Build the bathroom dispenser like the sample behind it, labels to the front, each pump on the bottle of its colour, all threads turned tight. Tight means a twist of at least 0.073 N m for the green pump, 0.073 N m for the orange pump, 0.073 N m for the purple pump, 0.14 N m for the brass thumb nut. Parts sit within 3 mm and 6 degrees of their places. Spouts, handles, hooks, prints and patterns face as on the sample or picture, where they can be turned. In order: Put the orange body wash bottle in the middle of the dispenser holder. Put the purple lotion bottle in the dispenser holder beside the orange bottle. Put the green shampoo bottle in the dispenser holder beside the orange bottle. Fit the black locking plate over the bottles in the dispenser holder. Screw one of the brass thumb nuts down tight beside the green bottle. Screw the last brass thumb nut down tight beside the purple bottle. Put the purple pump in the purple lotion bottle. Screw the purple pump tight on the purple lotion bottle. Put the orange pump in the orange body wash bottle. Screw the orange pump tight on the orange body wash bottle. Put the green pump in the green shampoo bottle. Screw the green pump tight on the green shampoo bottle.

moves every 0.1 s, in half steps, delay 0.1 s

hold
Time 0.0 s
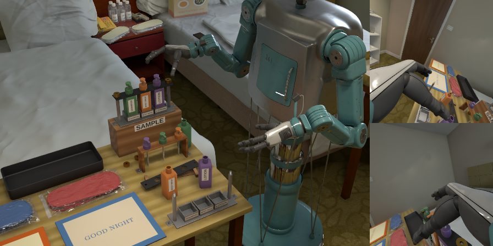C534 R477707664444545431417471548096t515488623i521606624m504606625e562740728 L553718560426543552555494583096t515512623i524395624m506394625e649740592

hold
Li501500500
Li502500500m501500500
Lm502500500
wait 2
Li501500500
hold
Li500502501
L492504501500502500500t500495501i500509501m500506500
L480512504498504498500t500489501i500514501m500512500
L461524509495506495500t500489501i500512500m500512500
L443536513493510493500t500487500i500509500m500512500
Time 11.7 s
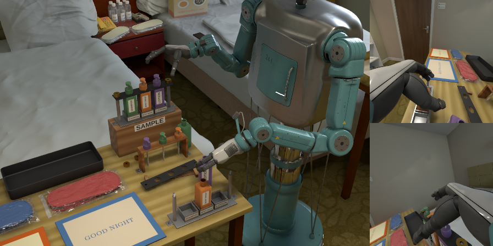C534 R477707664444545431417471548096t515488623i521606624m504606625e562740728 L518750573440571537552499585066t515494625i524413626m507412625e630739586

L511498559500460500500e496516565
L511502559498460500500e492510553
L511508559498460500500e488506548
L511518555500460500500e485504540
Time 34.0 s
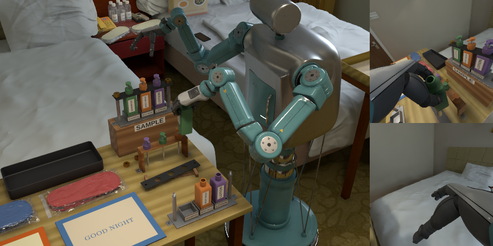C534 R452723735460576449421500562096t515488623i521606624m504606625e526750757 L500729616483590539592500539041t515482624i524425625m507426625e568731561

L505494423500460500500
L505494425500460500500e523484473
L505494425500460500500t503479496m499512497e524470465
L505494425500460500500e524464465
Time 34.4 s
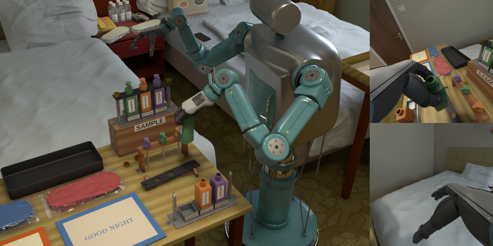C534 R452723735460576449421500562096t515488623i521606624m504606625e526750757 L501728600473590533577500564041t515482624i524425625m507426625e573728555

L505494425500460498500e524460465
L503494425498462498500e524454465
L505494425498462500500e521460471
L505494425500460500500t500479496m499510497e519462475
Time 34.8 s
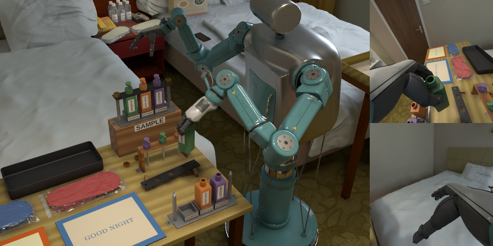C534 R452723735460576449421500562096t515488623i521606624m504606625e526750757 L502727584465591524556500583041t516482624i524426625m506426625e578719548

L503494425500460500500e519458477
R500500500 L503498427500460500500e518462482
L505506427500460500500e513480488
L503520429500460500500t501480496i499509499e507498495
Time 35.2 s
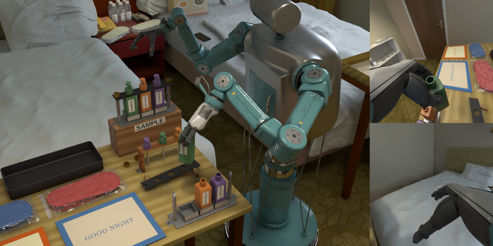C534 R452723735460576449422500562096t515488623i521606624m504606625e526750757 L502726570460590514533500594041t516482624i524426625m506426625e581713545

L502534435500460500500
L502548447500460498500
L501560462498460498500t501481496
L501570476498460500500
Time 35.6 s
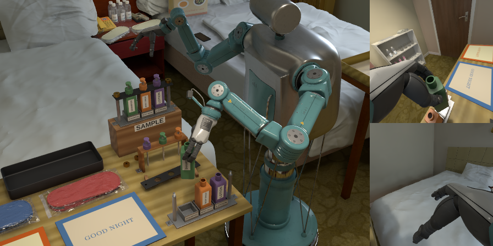C534 R452723735460576449421500562096t515488623i521606624m504606625e526750757 L502734555458591501501499600041t515482624i524426626m506426625e581716545

L500574486500460500500m500509497
L500576496500460500500t501482496e477524523
L498576502500462500500e474506519
L498570502500464500500e474498517
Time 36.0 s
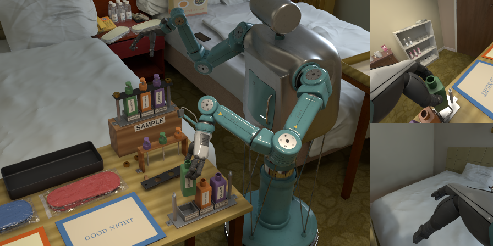C534 R452723735460576449422500562096t515488623i521606624m504606625e526750757 L502748552459591490476499597041t515482624i524426626m506426625e578721549

L498562502500468500500t500480496e474500517
L500546502500476500500e480504515
L500530502500486500500t501479495i500510498m500510497e487508512
L500514502500494500500e495506507
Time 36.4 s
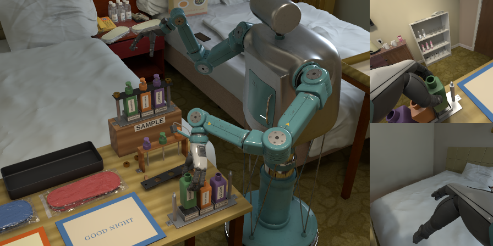C534 R452724735460576449422500562096t515488623i521606624m504606625e526750757 L502761552462591481455500589041t515482624i524426626m506426625e573722552

hold
hold
L500500500
Lt502480496i499509498
hold
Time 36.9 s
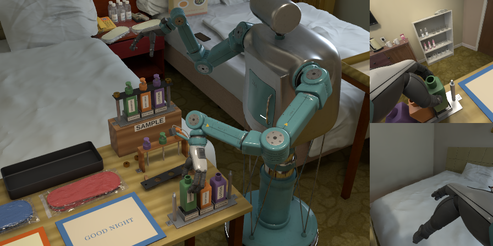C534 R452723735460576449422500562096t515488623i521606624m504606625e526750757 L502763552463591480453500588041t515482624i525426625m506426625e572722553

hold
L498512498
L498522496500498500500
L498528498t502479496
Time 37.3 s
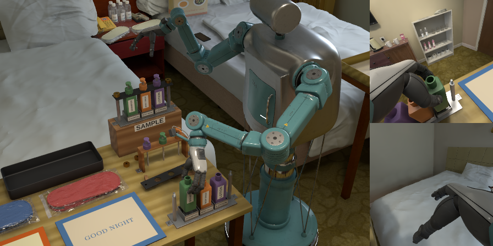C534 R452723735460576449421500562096t515488623i521606624m504606625e526750757 L502765552463591480452500588041t515482624i524426625m506426625e572724553

L500524500
L500524500498500500500
L500522500
L500522500
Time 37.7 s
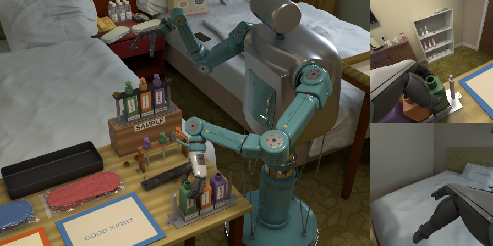C534 R452723735460576449421500562096t515488623i521606624m504606625e526750757 L502770552463591479452500588041t515482624i524426625m506426625e573726554

L500520500
hold
L500504500
hold
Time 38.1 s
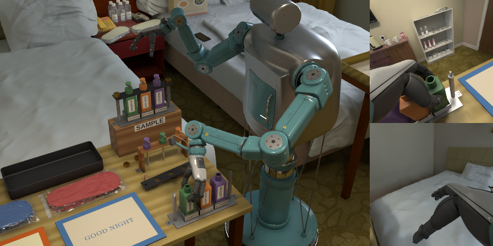C534 R452723735460576449421500562096t515488623i521606624m504606625e526750757 L502773552463590479452500588041t515482624i524426625m506426625e573727555

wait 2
R500486500e496486515 Lt501489499i499505500m500505499
R500468502e490466533 L500500500t499500500i500501500m500501500
R500446504e484442550 Lt500501500i500499500m500499500
R498430504e481424557 L500496500t500501500i500498500m500498500
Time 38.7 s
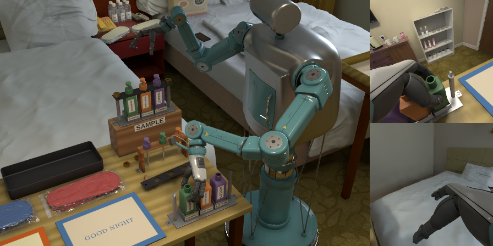C534 R452719735460576449422500562096t515488623i521606624m504606625e524744763 L502773552463590479452500588043t515484624i524425626m507426625e573727555

R498422504e483412558 L500482500t500501500i500497500m500498500
R500428504e491412556 L500466500t500502500i500497500m500497500
R500444504e497430541 L500456500502508500500t500507500i500492500m500492500
R500462502e499452524 L500452498502518498500i500492500m500492500
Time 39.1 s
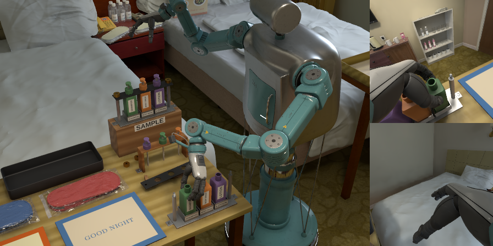C534 R452704736460577450422500562096t515488623i521606624m504606625e522726773 L502768552463591479452500588048t515486624i524422626m507422626e573725554

R500480500e499476510 L500456498502530498500
R500494500500500500500 L500462500502536496500
L498466502501538494500
L497468506501538494500i499500500e525470475
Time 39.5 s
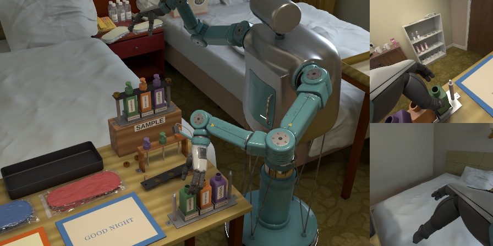C534 R452700736460576449422500562096t515488623i521606624m504606625e522723775 L502760552461591487469500595061t515492624i524415626m507415625e577721549

L495470511502540496500
L494472515502540496500
L492480521501540494500
L491486525499538494500
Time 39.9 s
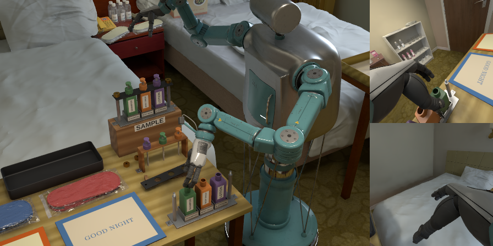C534 R452701736460577449422500562096t515488623i521606624m504606625e522723775 L501754555463593499497500600062t515492624i524415626m507415625e581715545

L489496529499538494500
L489502529499538494500
L489508529499540494500
L489512528500540496500
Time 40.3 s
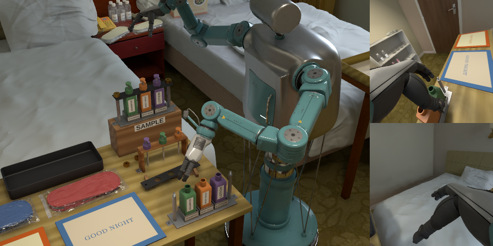C534 R452701736460576449422500562096t515488623i521606624m504606625e522724775 L499753562469595509528500596062t515492624i524415626m507415625e584714543

L489516528498538496500e509496495
L491516527498538496500
L489516526498538496500
L491518525497540494500
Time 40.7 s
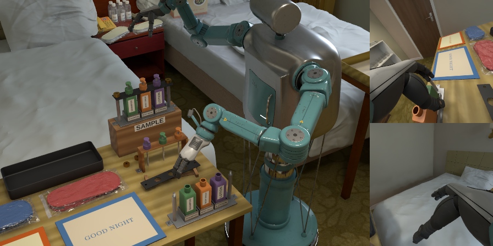C534 R452701736460577449422500562096t515488623i521606624m504606625e522723775 L497756568475596515554501584062t515492624i524415626m507415625e585714543

L491518525497540494500
L491518525498538496500
L489518528496538498500
L489518528496540498500
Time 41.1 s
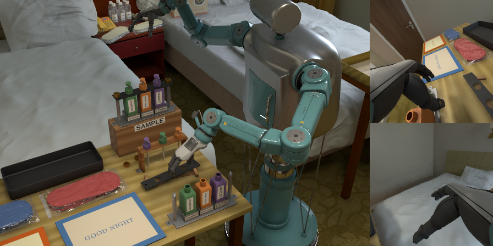C534 R452701736460577449422500562096t515488623i521606624m504606625e522724775 L496760573484597518575500566062t515492624i524415626m507415625e585715543

L489518528496540497500
L491518527496538497500e492496503
L491518527496538498500e490494503
L489516526496538498500
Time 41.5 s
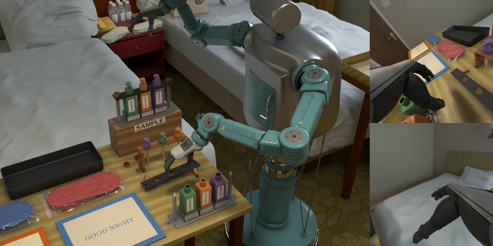C534 R452701736460577450422500562096t515488623i521606624m504606625e522723775 L494764579491598518591500542062t515492624i524415626m507415625e584714543

L489518528496538498500
L489518528494540499500
L491520527494540499500
L491518527494538501500
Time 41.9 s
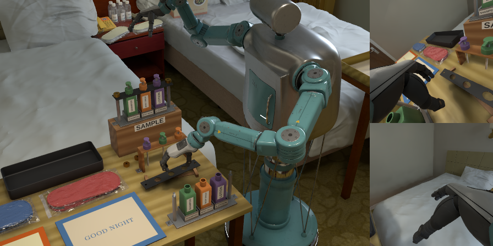C534 R452701736460577450422500562096t515488623i521606624m504606625e522724775 L492767584496599517598500519062t515492624i524415626m507415625e582715544

L491518529496538500500
L491520527494538501500
L491520527494540501500
L491518527494540501500
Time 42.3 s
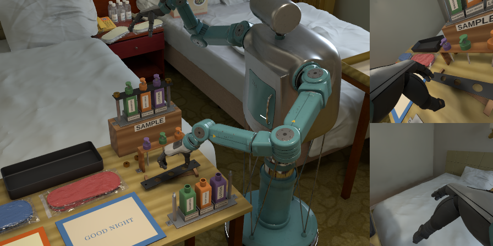C534 R452701736460577450422500562096t515488623i521606624m504606625e522723775 L491771590500599513600501491062t515492624i524415626m507415625e579716547

L491518527494540501500
L493520527494538503500
L493522527494538503500
L493522525494540503500
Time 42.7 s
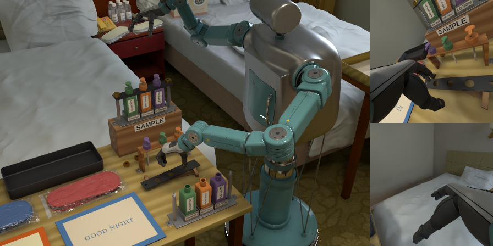C534 R452701736460577450422500562096t515488623i521606624m504606625e522723775 L489775596503600508592501461062t515492624i524415626m507415625e573718551

L493522523496540502500
L493524523496540502500
L493526523495538505500e475512525
L494526521495538505500
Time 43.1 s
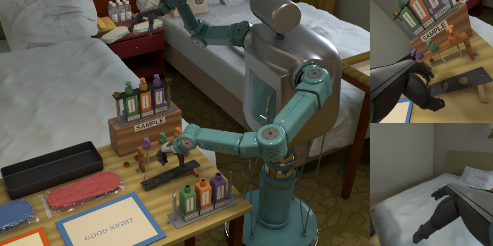C534 R452701736460577450422500562096t515488623i521606624m504606625e522723775 L487780601503600504577501436062t515492624i524415626m507415625e568721556

L496524517497536504500
L497524512497532504500
L499520506496524502500
L500512502498516502500
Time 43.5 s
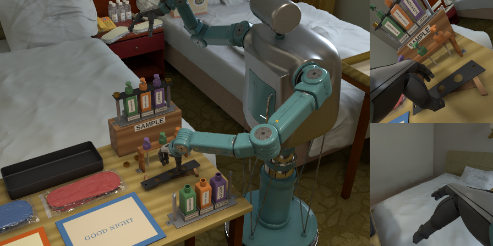C534 R452701736460577450422500562096t515488623i521606624m504606625e522723775 L487786604500600501559501420062t515492624i524415626m507415625e565724561

L500506500
hold
hold
hold
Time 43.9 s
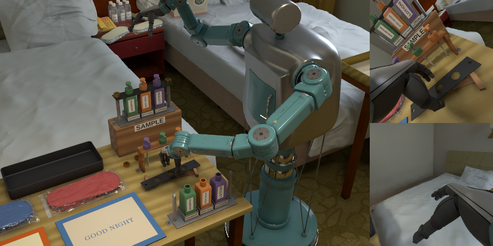C534 R452701736460577449422500562096t515488623i521606624m504606625e522723775 L486787604499600501556501417062t515492624i524415626m507415625e564725561

L500500500
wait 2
L498508502
L498518504498500498500
L499526506
L499526506
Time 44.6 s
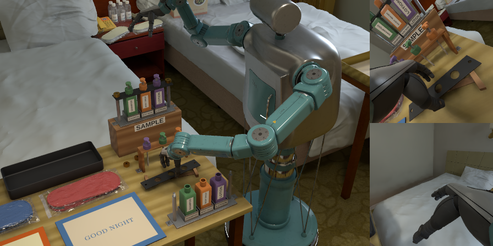C534 R452701736460577449422500562096t515488623i521606624m504606625e522724775 L486789604500600500556500417062t515492624i524415626m507415625e564726562

L498522504
L498516502
L498510502500502500500
hold
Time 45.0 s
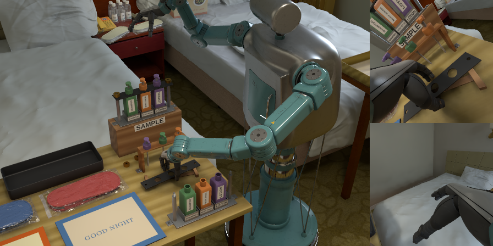C534 R452701736460577450422500562096t515488623i521606624m504606625e522723775 L486793605500600500555500417062t515492624i524415626m507415625e563728565

hold
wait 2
Lt500494500i500505500m500506500
Lt500488500i500511500m500511500
L500502500t500488500i500511500m500511500
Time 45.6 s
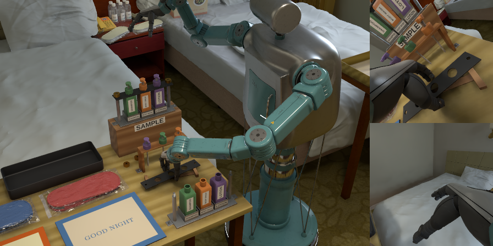C534 R452701736460577449422500562096t515488623i521606624m504606625e522723775 L486793605500600500555500416052t515487624i524420626m507420626e563728565

Lt500498500i500501500m500501500
Lt501493499i500502499m500503499
Lt501487498i500505499m499506498
Lt501484497i499508499m499509498
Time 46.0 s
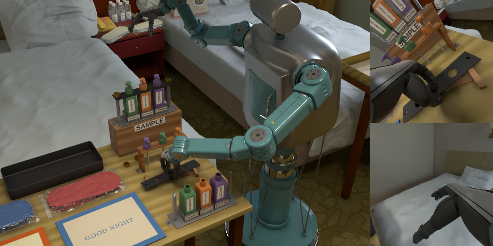C534 R452701736460577449422500562096t515488623i521606624m504606625e522723775 L486794605500600500555499416041t515481624i524424625m507425625e563728565

hold
Lt501485497i499508499m500509498
hold
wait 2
L500482500
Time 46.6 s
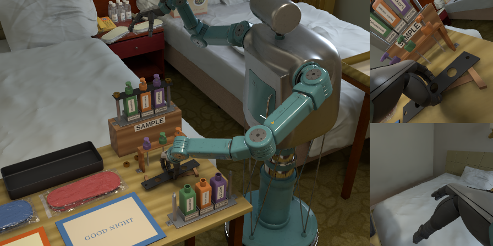C534 R452701736460577449422500562096t515488623i521606624m504606625e522723775 L486794605500600500555500416040t515480624i523425625m506426625e563728565

L500462500
L500434500500502500500e498464480
L500414500500506500500e496454480
L500396500500510500500e494448483
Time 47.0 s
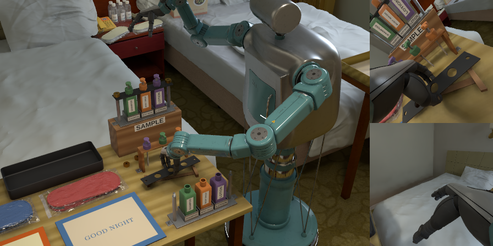C534 R452701736460576449422500562096t515488623i521606624m504606625e522723775 L486784605500600499554500416040t516480624i523425625m506426625e563722561

L500390504502512500500e492446487
L503388512502512500500
L505388524500510498500t500485497
L509392539500510498500
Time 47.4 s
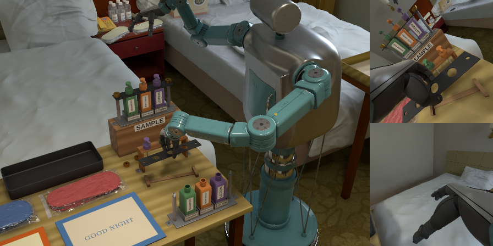C534 R452701736460577449422500562096t515488623i521606624m504606625e522724775 L486761607500600500547500412040t516480624i523425625m506426625e561711559

L511400553500512500500
L514410567500512500500
L515416577500512500500e477452523
L518422582500510500500
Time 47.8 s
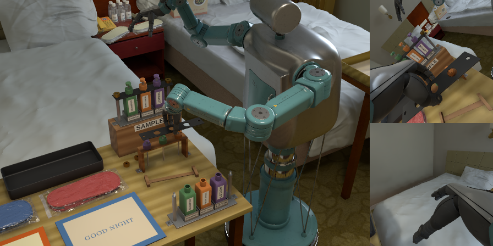C534 R452701736460577450422500562096t515488623i521606624m504606625e522724775 L489741618500600499540499408040t515480624i523425625m506426625e557702563

L519426586500510500500
L519428588502512500500
L519428588502512500500
L519428586500510500500
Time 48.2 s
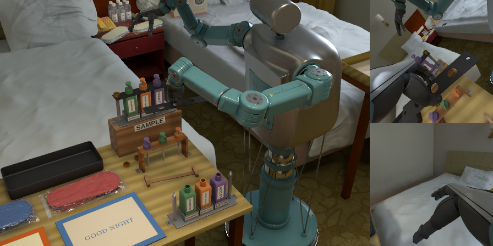C534 R452701736460577450422500562096t515488623i521606624m504606625e522723775 L493726636500600500532500405040t515480624i523425625m506426625e551693571

L519428586500510500500e477450555
L518434580500510500500
L514442569502508500500
L512458551502506500500
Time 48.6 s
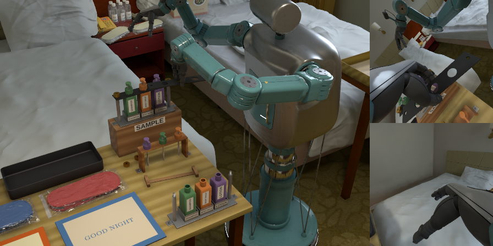C534 R452701736460577450422500562096t515488623i521606624m504606625e522723775 L496713652500600499526499404040t515480624i523425625m506426625e548686580

L508472533500504500500
L504486516
hold
hold
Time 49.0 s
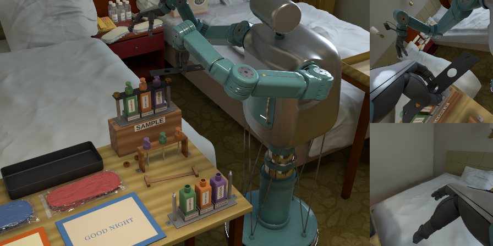C534 R452701736460577450422500562096t515488623i521606624m504606625e522723775 L498706660500600499523499403040t515480624i523425625m506426625e546682586

hold
hold
B500501500
B502506503
B507516509
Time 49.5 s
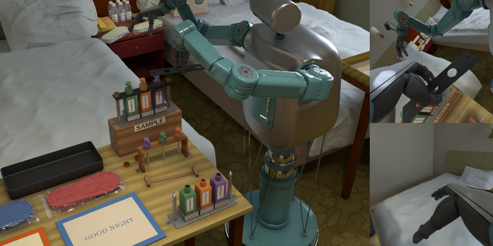C534 R452701735460576449421500562096t515488623i521606624m504606625e522723774 L499706659500600499524499403040t515480624i523425625m506426625e547682585

L500500496 B512527516
B516538521
B518547526
B521553530
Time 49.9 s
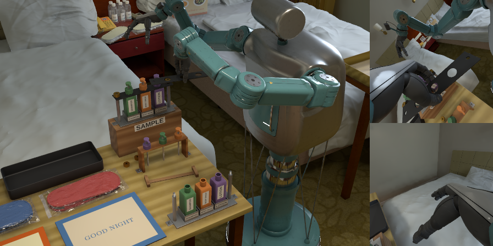C534 R449701714463576447418500558096t515488623i521606624m504606625e518724759 L499707640500600499528499404040t515480624i523425625m506426625e550682572

B523558532
B524560533
B523560534
B522557533
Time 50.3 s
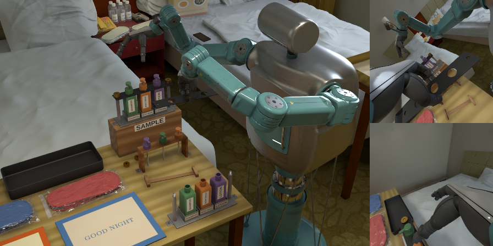C534 R447701664469577444412500548096t515488623i521606624m504606625e510723714 L505707596500600500539500408040t515480624i523425625m506426625e565682532

B520552529
Lt499485497 B518545525
B515537521
B511527516
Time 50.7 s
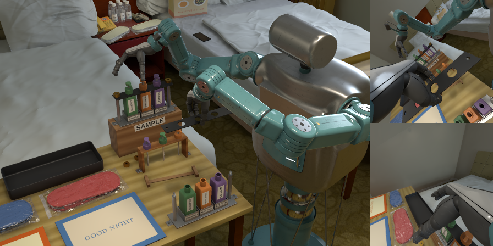C534 R450701629473577442409500541096t515488623i521606624m504606625e508723684 L513707566500600500546500411040t514480624i523425625m506425625e577682507

B506516509
hold
hold
hold
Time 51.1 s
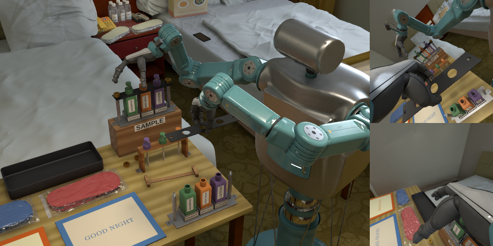C534 R450701623474577441408500540096t515488623i521606624m504606625e508723678 L515706561500600500548500412040t513480624i523425625m506425625e580682502

hold
Lt502485497i500507499
hold
hold
